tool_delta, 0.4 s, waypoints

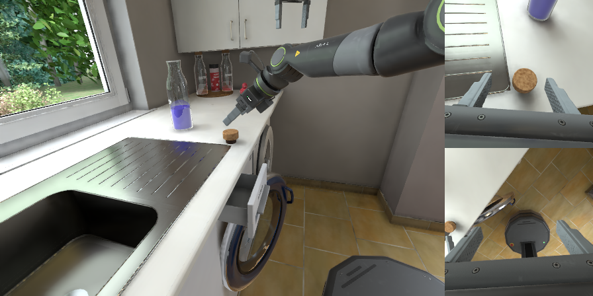R 264 -79 897, 0 100 0, 91 0 42, 110. L 28 171 603, -58 67 46, 56 -9 82, 79. Camera 1089, -3 41 91, 100 7 0

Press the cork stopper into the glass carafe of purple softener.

R500500500500500500500 L490514518492502520500
